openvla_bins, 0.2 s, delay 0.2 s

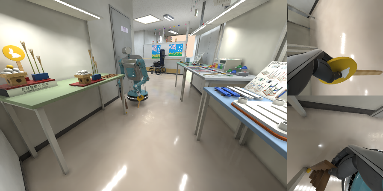R -439 -36 2078, 38 83 -41, -23 51 83, 7, tips 14 32 124, 22 52 125, 4 55 125. L -60 40 1857, 30 67 68, -40 -56 73, 3, tips 17 -34 124, 25 -51 125, 4 -54 125. Base. Camera 1036, -1 -93 -37

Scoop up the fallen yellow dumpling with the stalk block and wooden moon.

126 131 125 127 114 122 0 128 128 128 128 128 128 128 128 128 135 132 135 136 105 124 0 128 128 128 128 128 128 128 128 128 128 128 128
